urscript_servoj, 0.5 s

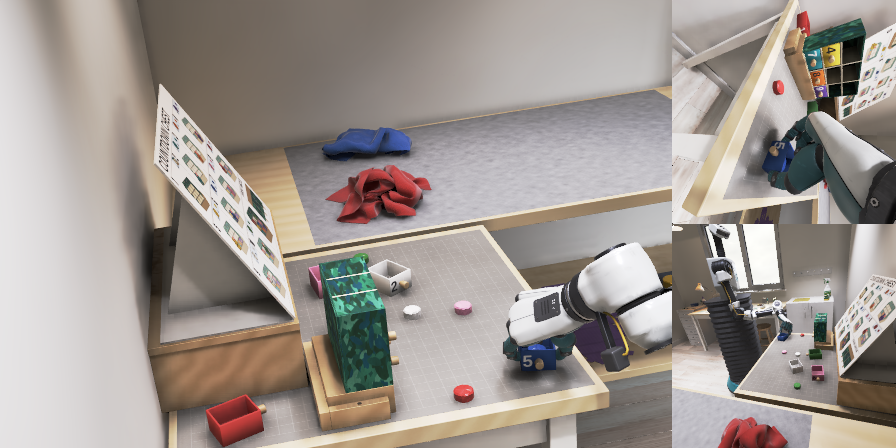R joints 6 9 87 -39 -80 29, 395 -424 26, -35 -45 -83, 79 -62 0, 29, tips 15 15 124, 15 74 125, 6 44 66, -10 40 58, -21 40 53. Torso joints 399. Base. Camera 1189 483 772, -44 -81 -40, -85 52 -11
servoj([0.0978, 0.1521, 1.5248, -0.6802, -1.3957, 0.5139])
rq_move(179)
set_thumb([0.015, 0.015, 0.124])
set_index([0.015, 0.074, 0.125])
set_middle([0.006, 0.044, 0.066])
set_ring([-0.010, 0.040, 0.058])
set_little([-0.021, 0.040, 0.053])
set_torso([0.399])
set_base([0.000, 0.000, 0.0000])

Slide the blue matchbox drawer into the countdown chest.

servoj([0.1012, 0.1816, 1.6732, -0.6187, -1.4720, 0.3671])
rq_move(218)
set_thumb([0.016, 0.033, 0.121])
set_index([0.017, 0.057, 0.121])
set_middle([0.006, 0.045, 0.063])
set_ring([-0.011, 0.042, 0.057])
set_little([-0.021, 0.041, 0.051])
set_base([0.000, 0.000, -0.0001])
